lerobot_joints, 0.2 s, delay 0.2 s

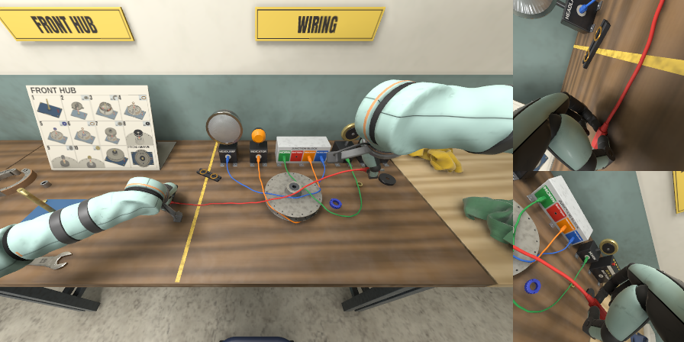R joints 114 76 -80 128 122 -133 130, 471 -251 201, -11 -36 -93, 96 -29 0, 2, tips 15 28 91, 15 47 92, 6 38 53. L joints 51 67 -46 121 62 -102 80, 528 289 0, 4 37 -93, -100 10 0, 3, tips 15 -27 90, 15 -48 92, 5 -37 56. Torso joints 169. Base. Head 0 31. Camera 200 0 467, 71 0 -70, 0 -100 0
{"right_j1.pos": 114.0, "right_j2.pos": 75.9, "right_j3.pos": -80.4, "right_j4.pos": 127.7, "right_j5.pos": 122.2, "right_j6.pos": -132.6, "right_j7.pos": 129.7, "right_grip.pos": 2, "right_thumb_x.pos": 14.5, "right_thumb_y.pos": 28.1, "right_thumb_z.pos": 90.6, "right_index_x.pos": 15.4, "right_index_y.pos": 46.8, "right_index_z.pos": 92.2, "right_middle_x.pos": 5.7, "right_middle_y.pos": 37.7, "right_middle_z.pos": 53.1, "left_j1.pos": 51.4, "left_j2.pos": 66.6, "left_j3.pos": -45.9, "left_j4.pos": 120.6, "left_j5.pos": 62.1, "left_j6.pos": -102.2, "left_j7.pos": 80.4, "left_grip.pos": 3, "left_thumb_x.pos": 14.8, "left_thumb_y.pos": -27.2, "left_thumb_z.pos": 90.3, "left_index_x.pos": 15.3, "left_index_y.pos": -47.9, "left_index_z.pos": 91.5, "left_middle_x.pos": 5.2, "left_middle_y.pos": -37.1, "left_middle_z.pos": 56.2, "t1.pos": 168.8, "forward.pos": 0.0, "left.pos": 0.0, "turn_left.pos": 0.0, "pan.pos": 0.1, "tilt.pos": 31.4}

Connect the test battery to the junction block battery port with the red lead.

{"right_j1.pos": 114.1, "right_j2.pos": 75.9, "right_j3.pos": -80.2, "right_j4.pos": 127.6, "right_j5.pos": 122.3, "right_j6.pos": -132.6, "right_j7.pos": 129.3, "right_grip.pos": 0, "right_thumb_x.pos": 15.9, "right_thumb_y.pos": 42.0, "right_thumb_z.pos": 83.5, "right_index_x.pos": 18.8, "right_index_y.pos": 32.9, "right_index_z.pos": 83.1, "right_middle_x.pos": 5.7, "right_middle_y.pos": 37.5, "right_middle_z.pos": 53.4, "left_j1.pos": 51.4, "left_j2.pos": 67.0, "left_j3.pos": -45.7, "left_j4.pos": 120.8, "left_j5.pos": 62.4, "left_j6.pos": -101.9, "left_j7.pos": 80.0, "left_grip.pos": 0, "left_thumb_x.pos": 15.0, "left_thumb_y.pos": -29.6, "left_thumb_z.pos": 89.6, "left_index_x.pos": 15.9, "left_index_y.pos": -44.4, "left_index_z.pos": 90.2, "left_middle_x.pos": 5.2, "left_middle_y.pos": -37.3, "left_middle_z.pos": 56.3, "t1.pos": 168.8, "forward.pos": 0.0, "left.pos": -0.1, "turn_left.pos": 0.0, "pan.pos": 0.0, "tilt.pos": 31.4}
